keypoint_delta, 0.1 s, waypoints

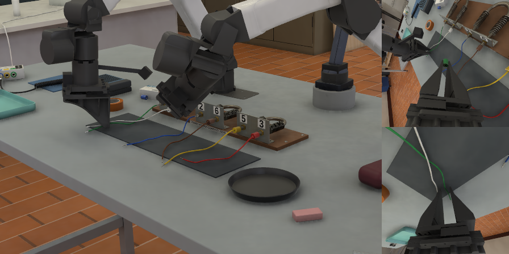R -209 454 1351, -7 100 -3, 21 -2 -98, 20. L -29 361 1249, -43 58 70, 68 71 -18, 11. Camera 1293, -1 33 94, 100 4 0

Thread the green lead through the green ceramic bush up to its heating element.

R498484502497501536500499464 L500500500497497501503503500
